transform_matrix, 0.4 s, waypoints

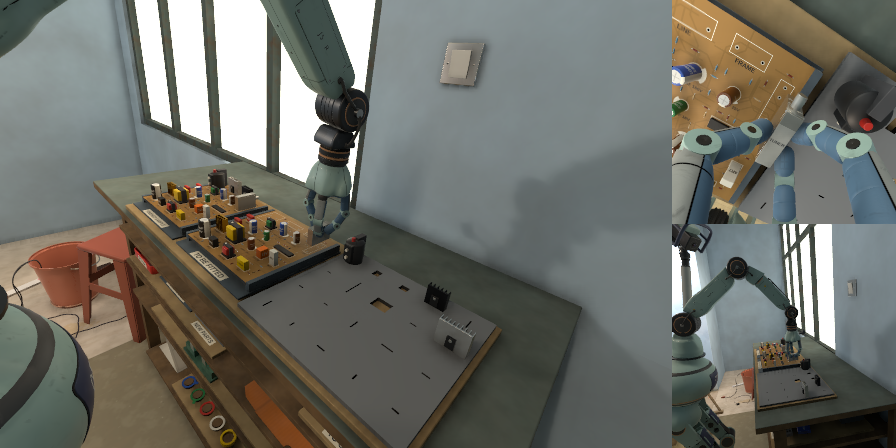R 518 24 895, 0 10 -100, 0 -100 -10, 16, tips 0 -19 147, 11 8 146, -13 8 146. Base. Camera 64 -404 1197, 69 59 -42, 68 -73 9
matrix: 1.000 -0.004 -0.003 0.518 -0.004 -0.995 0.095 0.024 -0.003 -0.095 -0.995 0.895; gripper: 0.016; thumb: 0.000 -0.019 0.147; index: 0.011 0.008 0.146; middle: -0.013 0.008 0.146
base: 0.000 0.000 0.000

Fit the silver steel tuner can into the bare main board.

matrix: 1.000 -0.019 -0.005 0.520 -0.018 -0.995 0.096 0.035 -0.007 -0.096 -0.995 0.882; gripper: 0.002; thumb: 0.000 -0.014 0.144; index: 0.008 0.004 0.144; middle: -0.012 0.005 0.145
base: -0.001 0.000 0.000
